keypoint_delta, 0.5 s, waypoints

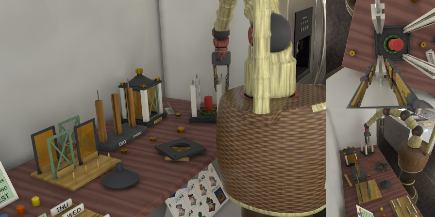R 259 556 1981, -1 100 1, -97 -1 22, 35. Base. Camera 697, -2 31 95, 100 7 0

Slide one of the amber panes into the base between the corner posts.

R491390490497500500497499501 B500500500
